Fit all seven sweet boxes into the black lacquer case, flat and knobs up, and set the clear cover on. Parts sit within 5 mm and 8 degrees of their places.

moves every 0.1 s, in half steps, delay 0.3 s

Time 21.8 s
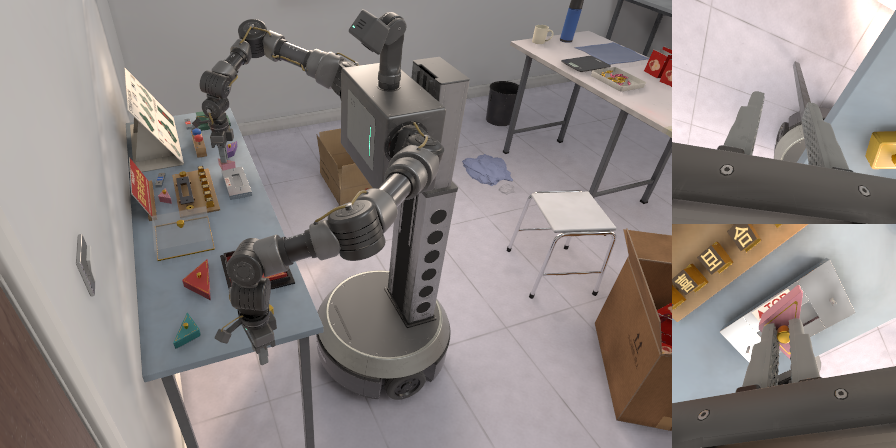C539 R399744652500600500502500600011e430649696 L454752441500600500452500588037e512660449

hold
hold
hold
hold
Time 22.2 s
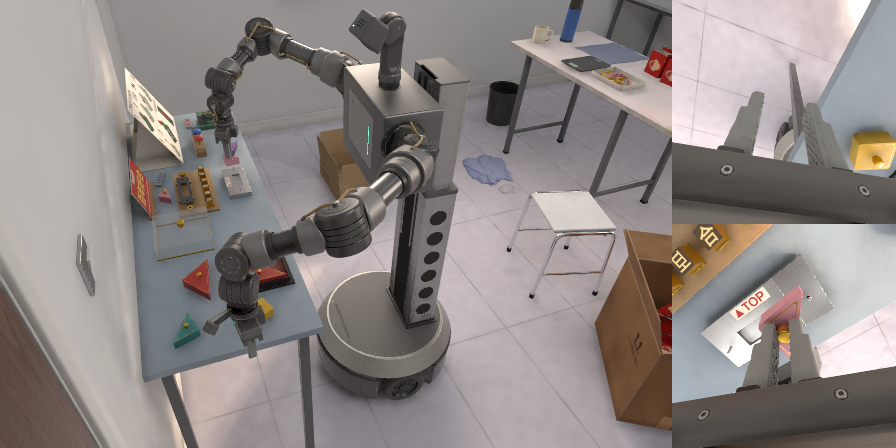C539 R402745657500600500506500600011e435649701 L448752444500600499455500589037e505660451

R509492482500496500500 L499498524
R519486457500492500500 L501500550
R530486425500486500500 L500500582
R540490405500482500500 L500502602
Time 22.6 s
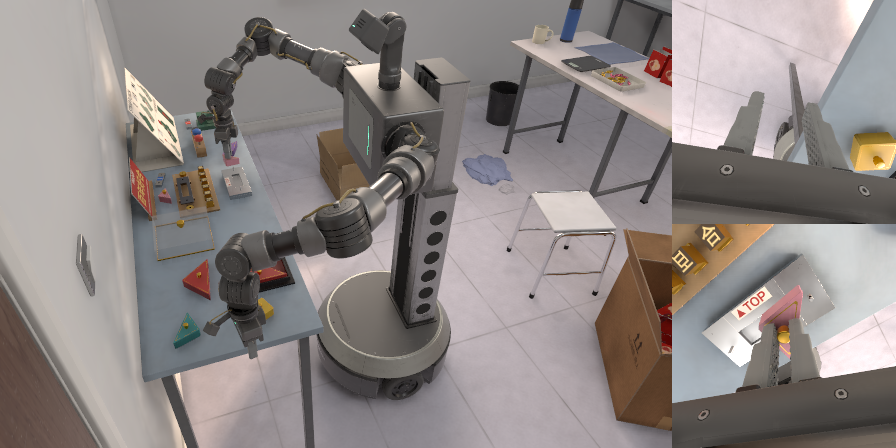C539 R402744657500600500506500600011e435649701 L449752444500600500455500589037e505660451

R544496393500480500500 L499502613
R545498394500480500500e474488417 L498502615
R545500394498480499500e478488412 L499502613
R545498394498480499500 L500504604503502500500
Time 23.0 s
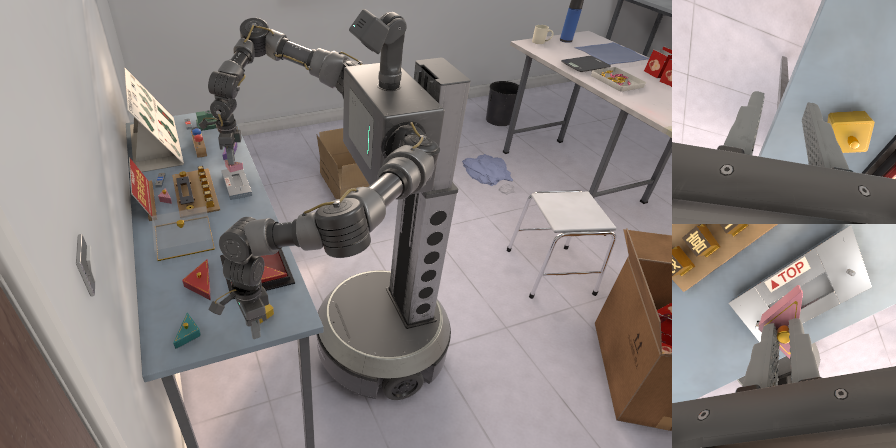C539 R408742641500600500495500600011e431647693 L449752462500600499455501589037e505660451

R545500394498480499500 L501506580e469500522
R544500393500480500500 L501508556
R545500391500480500500 L499506529
R545500391500480500500
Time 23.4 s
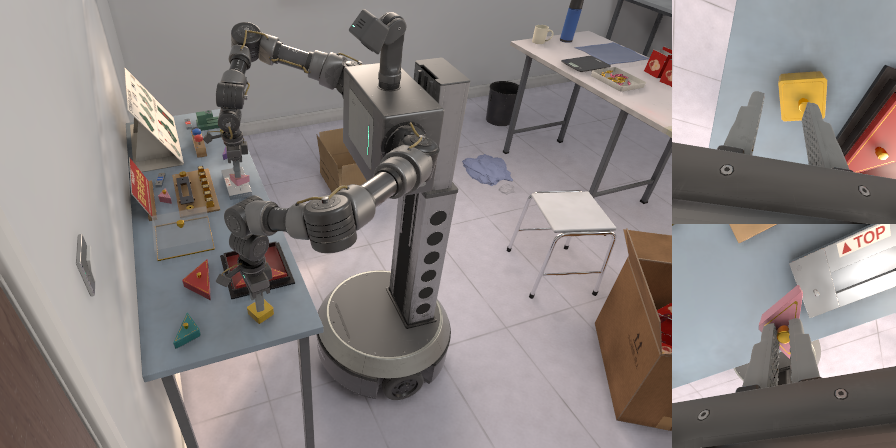C539 R417742619500600500481500598011e426645675 L449753484500600500455500590037e498661455

R545498391500480500500 L500500500
R544498393500480500500e512496395
R545500394498480499500e520496395
R544500396498480499500
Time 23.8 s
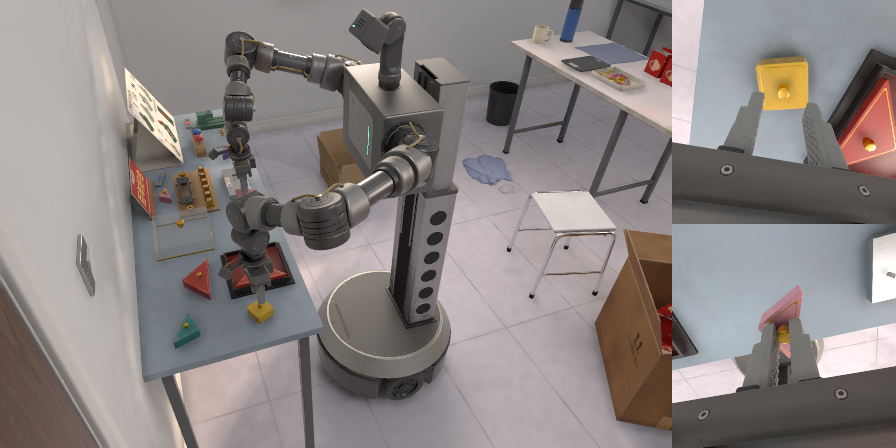C539 R426742597500600500467500594011e425645654 L449754489500600500455500590037e495661458

R544500393499480502500
R544504396499480502500
R544514399500480500500
R537524408500482500500
